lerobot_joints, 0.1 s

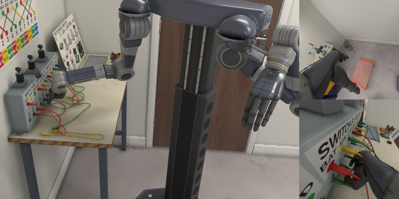R joints -63 -31 93 81 -12 -81 127, 205 -642 42, 23 -34 -91, -84 -55 0, 7, tips 17 31 106, 18 63 108, 7 43 74, -10 41 63, -22 39 59. L joints -75 -67 145 130 94 -111 14, 265 367 406, 0 0 -100, -100 0 0, 96, tips 15 12 123, 21 -106 124, 4 -106 125, -13 -107 122, -28 -104 102. Torso joints 701. Base. Camera 1074 550 885, -72 -48 -50, -58 81 5
{"right_j1.pos": -62.9, "right_j2.pos": -30.8, "right_j3.pos": 93.1, "right_j4.pos": 80.5, "right_j5.pos": -12.3, "right_j6.pos": -80.8, "right_j7.pos": 126.5, "right_grip.pos": 7, "right_thumb_x.pos": 17.4, "right_thumb_y.pos": 30.9, "right_thumb_z.pos": 106.4, "right_index_x.pos": 17.9, "right_index_y.pos": 62.8, "right_index_z.pos": 107.5, "right_middle_x.pos": 6.6, "right_middle_y.pos": 43.3, "right_middle_z.pos": 73.6, "right_ring_x.pos": -10.0, "right_ring_y.pos": 41.2, "right_ring_z.pos": 62.9, "right_little_x.pos": -21.6, "right_little_y.pos": 39.1, "right_little_z.pos": 58.9, "left_j1.pos": -75.4, "left_j2.pos": -66.5, "left_j3.pos": 145.2, "left_j4.pos": 130.1, "left_j5.pos": 94.3, "left_j6.pos": -111.1, "left_j7.pos": 13.6, "left_grip.pos": 100, "left_thumb_x.pos": 15.0, "left_thumb_y.pos": 12.0, "left_thumb_z.pos": 123.1, "left_index_x.pos": 21.1, "left_index_y.pos": -105.7, "left_index_z.pos": 124.2, "left_middle_x.pos": 4.0, "left_middle_y.pos": -106.2, "left_middle_z.pos": 125.3, "left_ring_x.pos": -12.6, "left_ring_y.pos": -106.9, "left_ring_z.pos": 121.5, "left_little_x.pos": -28.2, "left_little_y.pos": -104.4, "left_little_z.pos": 102.2, "t1.pos": 701.1, "forward.pos": 0.0, "left.pos": 0.0, "turn_left.pos": 0.0}

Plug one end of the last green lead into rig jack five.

{"right_j1.pos": -62.9, "right_j2.pos": -30.8, "right_j3.pos": 93.1, "right_j4.pos": 80.5, "right_j5.pos": -12.3, "right_j6.pos": -80.9, "right_j7.pos": 126.5, "right_grip.pos": 10, "right_thumb_x.pos": 17.5, "right_thumb_y.pos": 29.3, "right_thumb_z.pos": 107.0, "right_index_x.pos": 17.5, "right_index_y.pos": 63.9, "right_index_z.pos": 107.7, "right_middle_x.pos": 6.6, "right_middle_y.pos": 44.0, "right_middle_z.pos": 74.0, "right_ring_x.pos": -10.0, "right_ring_y.pos": 41.1, "right_ring_z.pos": 65.2, "right_little_x.pos": -21.0, "right_little_y.pos": 39.1, "right_little_z.pos": 58.5, "left_j1.pos": -75.4, "left_j2.pos": -66.5, "left_j3.pos": 145.2, "left_j4.pos": 130.1, "left_j5.pos": 94.3, "left_j6.pos": -111.1, "left_j7.pos": 13.6, "left_grip.pos": 100, "left_thumb_x.pos": 15.0, "left_thumb_y.pos": 12.0, "left_thumb_z.pos": 123.1, "left_index_x.pos": 21.1, "left_index_y.pos": -105.7, "left_index_z.pos": 124.2, "left_middle_x.pos": 4.0, "left_middle_y.pos": -106.2, "left_middle_z.pos": 125.3, "left_ring_x.pos": -12.6, "left_ring_y.pos": -106.9, "left_ring_z.pos": 121.5, "left_little_x.pos": -28.2, "left_little_y.pos": -104.4, "left_little_z.pos": 102.2, "t1.pos": 701.1, "forward.pos": 0.1, "left.pos": 0.0, "turn_left.pos": 0.0}
